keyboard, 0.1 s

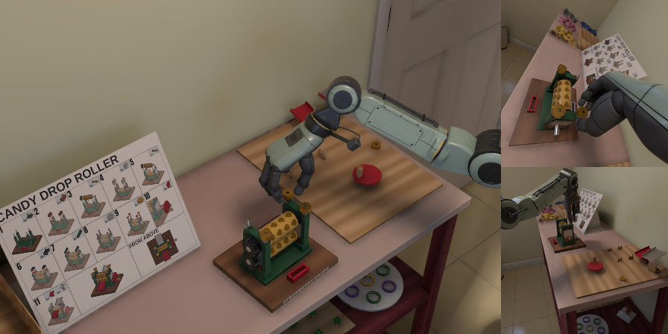R 86 1184 1278, 0 100 0, -96 0 -29, 27, tips 19 33 148, 31 79 150, 8 79 149, -13 48 79. Base. Camera 1358, 0 66 75, 100 0 0

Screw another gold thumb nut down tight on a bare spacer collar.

> q8 x1
